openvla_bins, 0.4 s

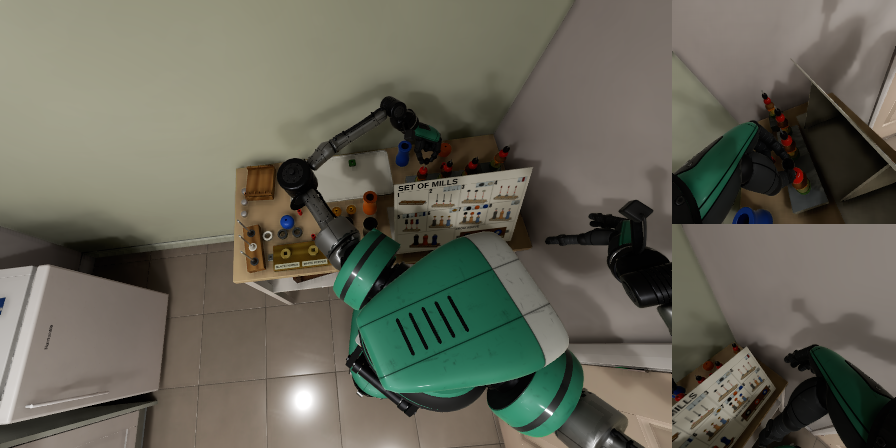R 488 12 628, -25 -10 96, 91 -37 19, 96, tips 15 -12 123, 21 106 124, 4 106 125, -13 107 122, -28 104 102. L 290 -207 985, 14 63 77, -98 19 2, 5, tips 15 -34 125, 15 -63 125, 7 -44 65, -10 -42 58, -22 -41 53. Base. Camera 1070, -9 -36 -93

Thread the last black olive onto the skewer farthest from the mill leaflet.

128 128 128 128 128 128 255 128 128 128 128 128 128 128 128 128 128 128 128 128 128 128 128 129 133 128 128 128 0 128 128 128 128 128 128 128 128 128 128 128 128 128 128 128 128 128 128
